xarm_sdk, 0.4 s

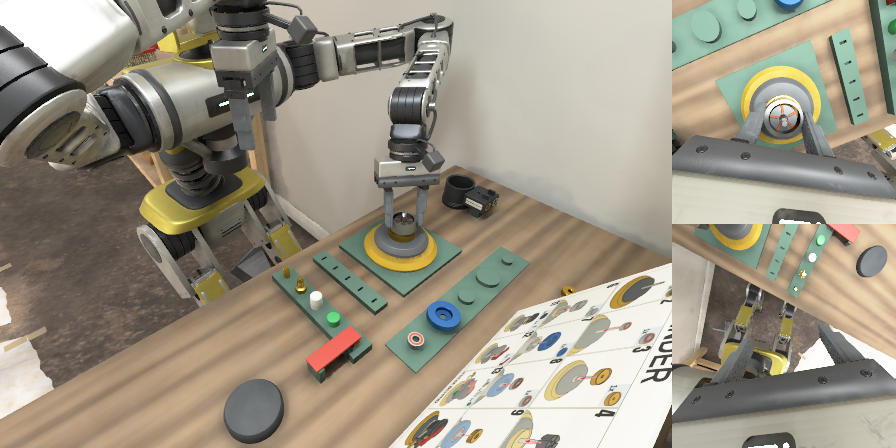R 230 -52 1072, 0 0 -100, 50 -87 0, 92. L 396 130 863, 18 -19 -97, -71 -70 0, 49. Base. Camera 639 -371 1289, -50 60 -63, 78 63 -1
right.set_servo_cartesian([229.5, -52.2, 1071.6, -179.9, 0.1, 29.9])
right.set_gripper_position(711)
left.set_servo_cartesian([396.5, 129.6, 863.5, 179.8, -15.0, -45.3])
left.set_gripper_position(378)
base.move(0.0, 0.0, 0.0)

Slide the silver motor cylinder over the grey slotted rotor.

right.set_servo_cartesian([229.5, -52.3, 1071.6, -179.9, 0.1, 29.9])
left.set_servo_cartesian([396.5, 129.6, 857.5, 179.8, -15.0, -45.3])
left.set_gripper_position(360)
base.move(-0.1, 0.0, 0.0)
